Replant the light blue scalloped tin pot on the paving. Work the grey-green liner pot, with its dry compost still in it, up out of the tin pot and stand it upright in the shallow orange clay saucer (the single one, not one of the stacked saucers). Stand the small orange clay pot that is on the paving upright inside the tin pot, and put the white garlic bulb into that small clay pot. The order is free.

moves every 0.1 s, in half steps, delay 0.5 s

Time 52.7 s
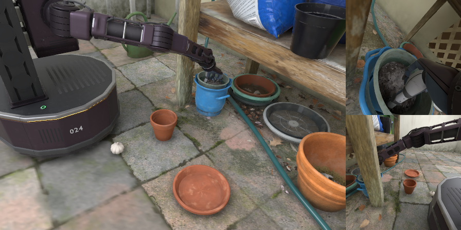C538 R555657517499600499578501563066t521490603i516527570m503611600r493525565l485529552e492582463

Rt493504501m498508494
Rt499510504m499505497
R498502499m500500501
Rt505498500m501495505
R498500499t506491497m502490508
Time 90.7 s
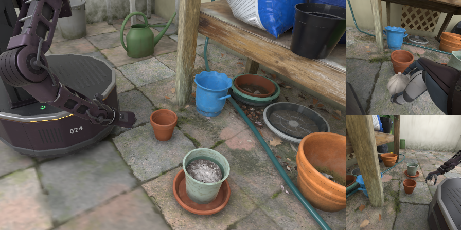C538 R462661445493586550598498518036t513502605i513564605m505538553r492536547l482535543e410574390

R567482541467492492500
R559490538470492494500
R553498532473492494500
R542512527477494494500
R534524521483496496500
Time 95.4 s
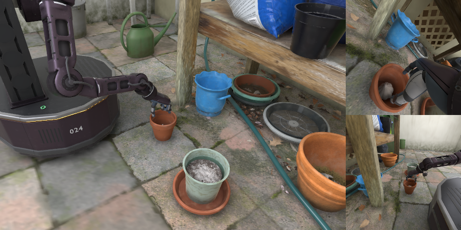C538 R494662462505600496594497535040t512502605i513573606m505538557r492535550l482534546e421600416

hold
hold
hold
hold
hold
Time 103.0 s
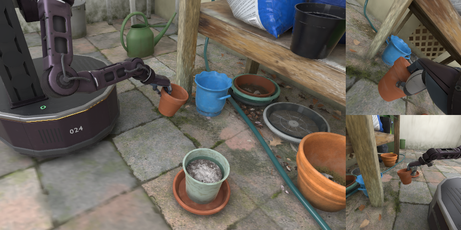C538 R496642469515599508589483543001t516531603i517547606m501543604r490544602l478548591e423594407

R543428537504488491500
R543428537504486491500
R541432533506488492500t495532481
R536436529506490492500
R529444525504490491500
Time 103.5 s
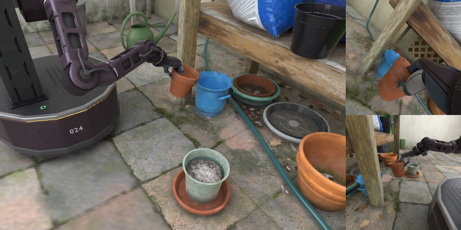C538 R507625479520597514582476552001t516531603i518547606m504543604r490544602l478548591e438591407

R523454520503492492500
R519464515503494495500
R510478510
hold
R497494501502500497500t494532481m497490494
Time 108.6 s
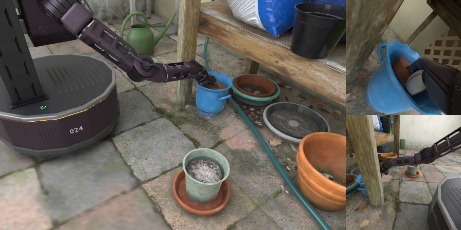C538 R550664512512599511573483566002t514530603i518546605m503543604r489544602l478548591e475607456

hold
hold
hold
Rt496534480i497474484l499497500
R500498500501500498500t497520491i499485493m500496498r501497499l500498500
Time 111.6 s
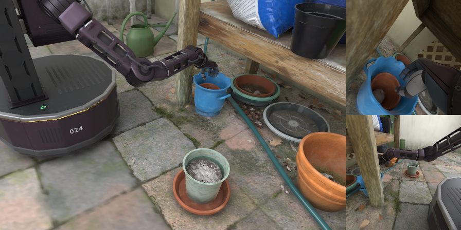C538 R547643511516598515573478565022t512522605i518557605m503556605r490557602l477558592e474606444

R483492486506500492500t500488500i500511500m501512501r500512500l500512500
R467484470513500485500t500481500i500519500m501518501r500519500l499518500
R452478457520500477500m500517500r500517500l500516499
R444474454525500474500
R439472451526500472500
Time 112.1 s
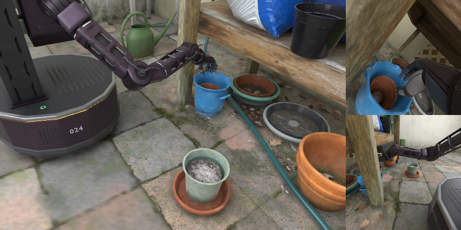C538 R545637509519597518572474564022t513522605i518557605m503556605r490557602l477558592e473606439

R442472451525500471500m500501500
R447476454522500474500t500499500
R452478460520500477500
R460482466518500481500
R465486469515500481500
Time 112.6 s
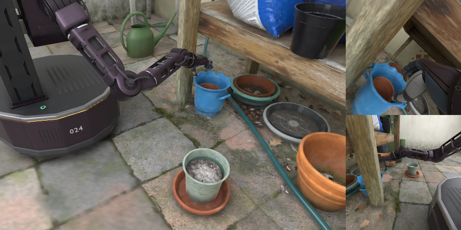C538 R537633502533590529567456560057t513505605i518575606m503575605r489575602l477576591e463610426

R474490478512500486500
R480492484507500490500
R488494492503500495500
hold
hold
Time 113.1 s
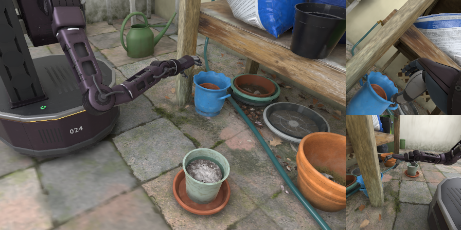C538 R524626492550574545555433549060t513503605i518576606m503576605r489576602l477576591e443614413

hold
hold
hold
R500500500
hold
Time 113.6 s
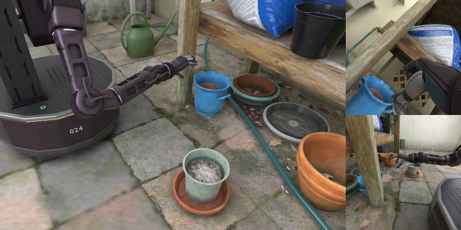C538 R520624488556567549550426545060t513503605i518576606m503576605r489576602l477576591e436615410

hold
hold
hold
hold
hold
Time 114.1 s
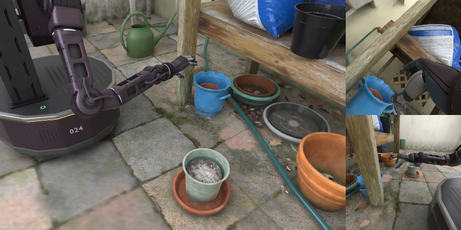C538 R520624488556567549550426545060t513503605i518576606m503576605r489576602l477576591e437615410

hold
hold
hold
hold
hold
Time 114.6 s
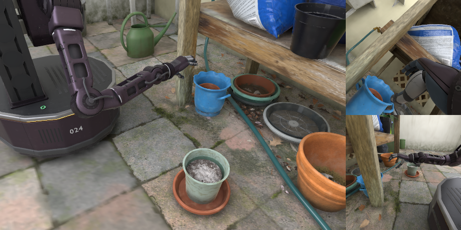C538 R520624488556567549550426545060t513503605i518576606m503576605r489576602l477576591e436615410

done
